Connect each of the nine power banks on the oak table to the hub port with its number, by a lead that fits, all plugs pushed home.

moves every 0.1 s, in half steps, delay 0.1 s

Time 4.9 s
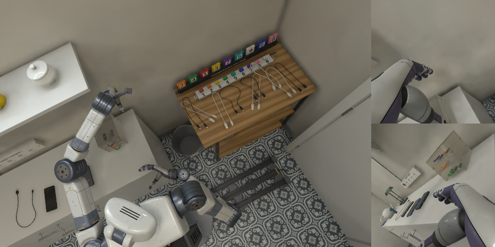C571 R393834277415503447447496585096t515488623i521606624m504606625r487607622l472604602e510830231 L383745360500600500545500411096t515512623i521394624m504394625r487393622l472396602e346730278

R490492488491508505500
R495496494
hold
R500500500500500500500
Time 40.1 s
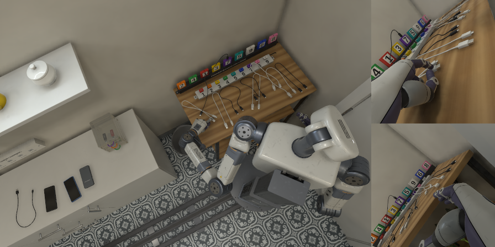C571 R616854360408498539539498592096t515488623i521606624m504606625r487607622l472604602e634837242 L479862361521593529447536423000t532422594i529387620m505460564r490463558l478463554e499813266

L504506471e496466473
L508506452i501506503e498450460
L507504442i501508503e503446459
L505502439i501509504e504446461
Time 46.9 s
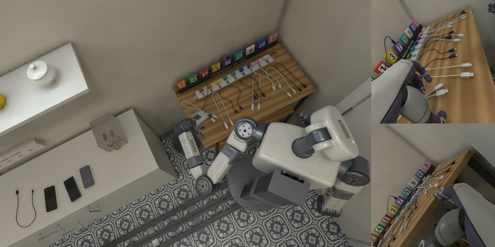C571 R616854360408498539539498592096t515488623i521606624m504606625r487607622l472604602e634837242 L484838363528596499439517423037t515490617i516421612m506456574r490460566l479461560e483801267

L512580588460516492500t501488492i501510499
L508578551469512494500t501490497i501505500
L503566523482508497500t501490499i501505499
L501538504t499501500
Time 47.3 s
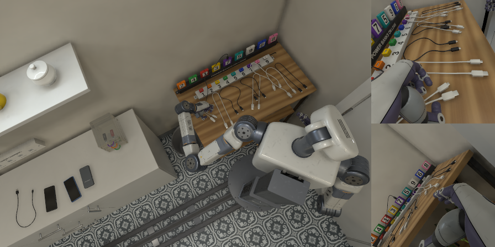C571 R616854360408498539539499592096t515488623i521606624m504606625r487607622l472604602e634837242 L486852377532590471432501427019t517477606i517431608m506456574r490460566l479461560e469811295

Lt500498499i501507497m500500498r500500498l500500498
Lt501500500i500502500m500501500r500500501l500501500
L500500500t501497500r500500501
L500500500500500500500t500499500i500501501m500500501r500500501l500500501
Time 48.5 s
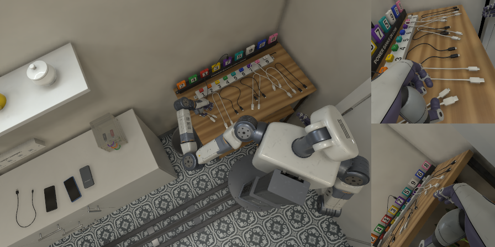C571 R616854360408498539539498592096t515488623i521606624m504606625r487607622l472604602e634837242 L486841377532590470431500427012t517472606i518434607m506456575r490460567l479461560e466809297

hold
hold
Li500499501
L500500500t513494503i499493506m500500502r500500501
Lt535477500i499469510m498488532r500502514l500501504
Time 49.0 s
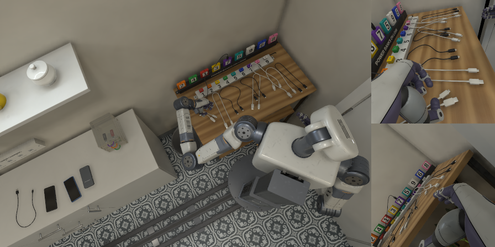C571 R616854360408498539539499592096t515488623i521606624m504606625r487607622l472604602e634837242 L486840377532590470431500428012t517472606i518434608m506456575r490460567l479461560e465808297

Lt546459489i502443503m497445551r496476546l496493528
Lt536445475i506434485m498401530r491426548l488460544
Lt509444467i508453479m500402496r492395514l479424525
Lt490459473i508479484l483424498
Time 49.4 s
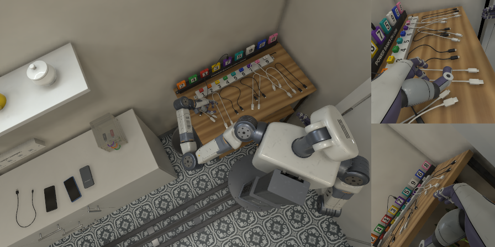C571 R616854360408498539539499592096t515488623i521606624m504606625r487607622l472604602e634837242 L486840377532590470431500428035t569427594i520369608m503385625r484418621l470444599e465808297

Lt488479486i505497497m501488492r501470486l494456486
Lt493496499i503505505m500507506r501498497
Lt497508511i502513512m500555521r502529517l501508506
Lt490516517i502524518m501597495r505577508l507544514
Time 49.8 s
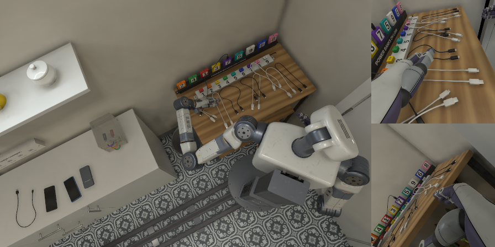C571 R616854360408498539539499592096t515488623i521606624m504606625r487607622l472604602e634837242 L486840377532590470431500428023t557397575i527362602m504357612r483364605l459383591e465808297

Lt481521517i502521514m501595455r507597469l517576491
Lt478517512i501519511m500555439r506572444l517568462
Lt485508504r503526447l516536454
Lt493502500
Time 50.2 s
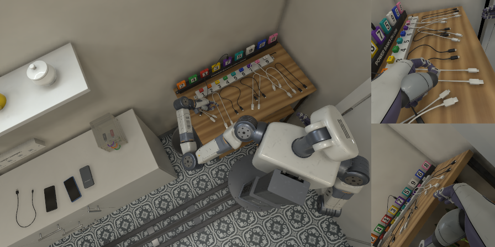C571 R616854360408498539539499592096t515488623i521606624m504606625r487607622l472604602e634837242 L486840377532590470431500428000t540417593i529385618m505460580r490461585l473457586e465808297

Lt499502499m500500495l500500491
L500500497503500500500t500503500r500499497l500500497
L499500483510496502500l500499496
L497500464522490505500t499502501
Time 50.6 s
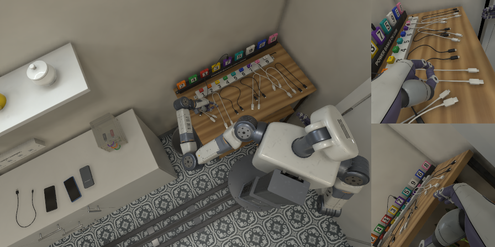C571 R616854360408498539539499592096t515488623i521606624m504606625r487607622l472604602e634837242 L486840377532590471431501427000t533421594i529390621m506460564r490462560l478463557e466808297

L496500441535486508500l500500498e584526403
L495500427544482510500l500500499e621534389
L495502419549480512500
L495510421550478511500
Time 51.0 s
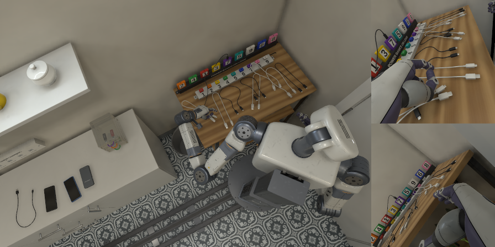C571 R616854360408498539539498592096t515488623i521606624m504606625r487607622l472604602e634837242 L485840366528596497439516423000t533422595i529390621m506460564r490462559l478463554e480812280

L492530439544482510500e626500420
L487552465535486508500e579486446
L482568497519492505500e516478472
L481572518e475482495
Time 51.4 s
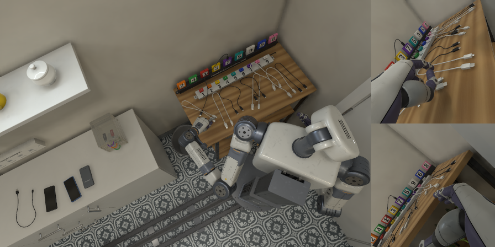C571 R617854360408498539539498592096t515488623i521606624m504606625r487607622l472604602e634837242 L483845357521595525446532423000t533422595i529390621m506460564r490462559l478463554e504813264

L485566525e459488507
L489556522e473502514
L494542512e490510513
L498530504e502512509
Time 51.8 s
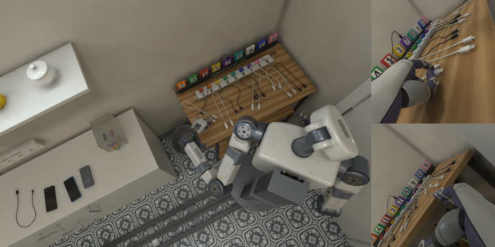C571 R616854360408498539539499592096t515488623i521606624m504606625r487607622l472604602e634837242 L480860361520594528447535423000t533422595i529390621m506460564r490462559l478463554e499811265

L500516500e504506502
hold
L501506502i500503501
Li500504502
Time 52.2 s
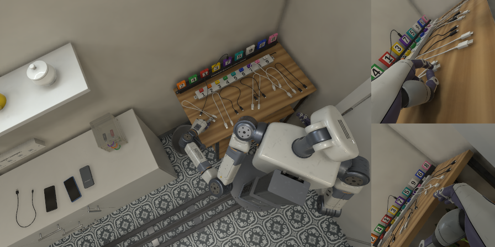C571 R616854360408498539539498592096t515488623i521606624m504606625r487607622l472604602e634837242 L480862361521593529447536423000t533422595i529387620m506460564r490462559l478463554e499813266

Li500505502
L502504493e500490490
L502506477i500506502e497472477
L504506461e498458466
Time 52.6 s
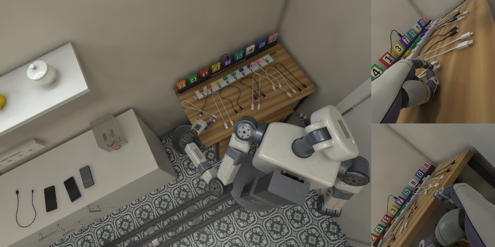C571 R616854360408498539539498592096t515488623i521606624m504606625r487607622l472604602e634837242 L480862361521593529447536423000t533422595i528387620m506460564r490462559l478463554e499812265

L504506445i501508503e503448459
L505504439e506446459
L504500445i500504502e502446462
L504488461i500500501e495446468
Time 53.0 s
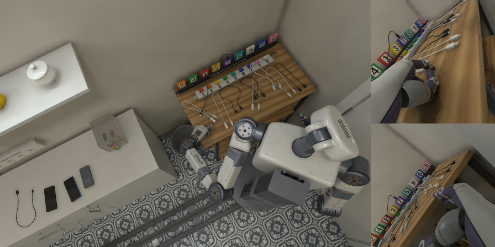C571 R616854360408498539539498592096t515488623i521606624m504606625r487607622l472604602e634837242 L481863351520594528447535423000t533422595i529392622m506460564r490462559l478463554e500804259

L502472480i500499500e492456478
L501450494e503474485
L500430500i500498499e515488487
L500426500e520496489
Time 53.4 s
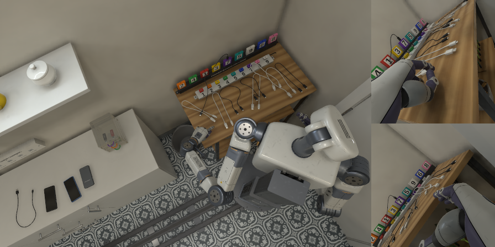C571 R616854360408498539539498592096t515488623i521606624m504606625r487607622l472604602e634837242 L481856347520594528447535423000t533422595i529392622m506460564r490462559l478463554e499795254

L500434500e514496491
L500456500500500500500e509498495
L500478500e505498496
hold
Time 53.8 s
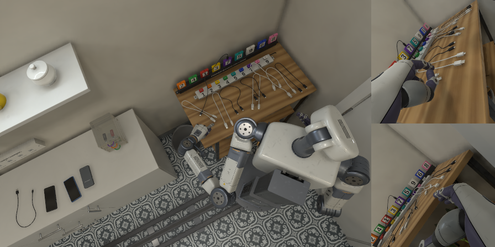C571 R616854360408498539539499592096t515488623i521606624m504606625r487607622l472604602e634837242 L481844347520594528446534423000t533422595i529390622m506460564r490462559l478463554e502794252

hold
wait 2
Lt500506508i498500500m500500501
Lt497528524i493501501m500499504r500500501l500500501
Lt491556531i489503502m501498507r500499503l501500501
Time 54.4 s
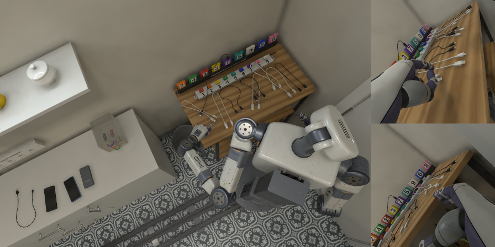C571 R616854360408498539539499592096t515488623i521606624m504606625r487607622l472604602e634837242 L481844347520594528447534423000t533425599i528390622m506460564r490462559l478463554e502794252

Lt486578521i490504502m501499506r500500503l501499503
Lt487559508i493504501m500497507r500498506
Lt490539497l500499504
Lt494518496l500499503
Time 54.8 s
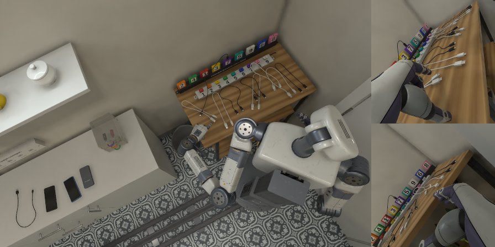C571 R616854360408498539539499592096t515488623i521606624m504606625r487607622l472604602e634837242 L481844347520594528447534423059t519500626i516395624m506458572r491461564l479462557e502794252

Lt497509498
Lt499504499
hold
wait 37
L498474501496500498500t500486501i499515501e497500503
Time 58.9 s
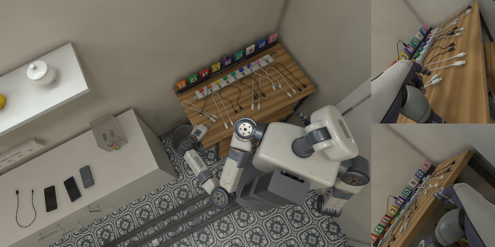C571 R616854360408498539539499592096t515488623i521606624m504606625r487607622l472604602e634837242 L481844347520594528447534423072t515512623i516395624m506456574r490460566l479461560e502794252

L500452510490502498500t500484500i499518497e482498507
L505448545477508493500t500486499i500516495e435510535
L513468582463512489500t500490493i501514483e391538579
L514502615452514485500t500488486i501511486e373576629
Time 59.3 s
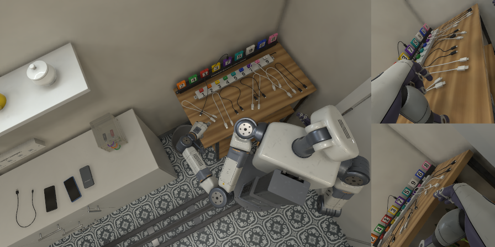C571 R617854360408498539539498592096t515488623i521606624m504606625r487607622l472604602e634837242 L481837349522595521446530422048t515497623i515413622m506456574r490460566l479461560e498795254

L513536624450514486500t501489485i501510490e391594661
L512564609453512487500t501489488i501510497e414572658
L513580585458510490500t502489495i501506500e436540630
L508578548471508493500t501492498i501505500
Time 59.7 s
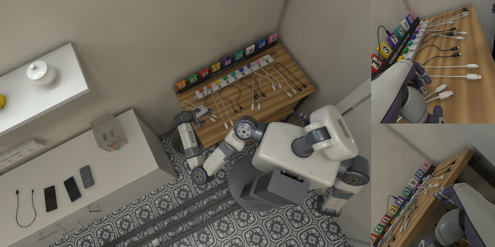C571 R616854360408498539539499592096t515488623i521606624m504606625r487607622l472604602e634837242 L484841368531595491440512421030t516485610i516425608m506456574r490460566l479461560e476810282

L504564520485506497500t500497500i500504500
L501538504494502499500
Lt500501500i500503500
Lt500497500
